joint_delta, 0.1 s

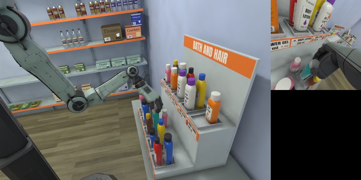R joints 21 11 97 -36 -92 75, 529 -298 199, 13 -4 -99, -18 -98 1, 31, tips 19 31 148, 30 80 150, 8 81 150, -13 52 67. Torso joints 840. Base. Camera -33 -722 748, 60 62 -50, 66 -74 -12

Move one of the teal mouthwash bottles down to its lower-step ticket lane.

R500501494500504503485t503529490i498484495m500484494r500500500 B500500500
